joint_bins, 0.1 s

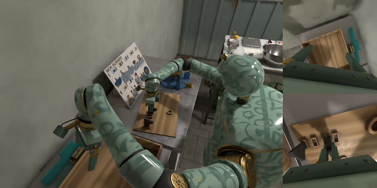R joints 103 28 -89 99 -125 112 23, 503 -101 67, 1 0 -100, 19 -98 0, 10. L joints 147 45 -117 79 146 -129 129, 551 388 308, 17 29 -94, 84 -54 -2, 110. Torso joints 259. Base. Camera 246 588 815, 32 -69 -65, -92 -40 -3

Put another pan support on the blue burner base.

132 129 129 128 130 131 126 0 128 128 128 128 128 128 128 255 128 128 128 128
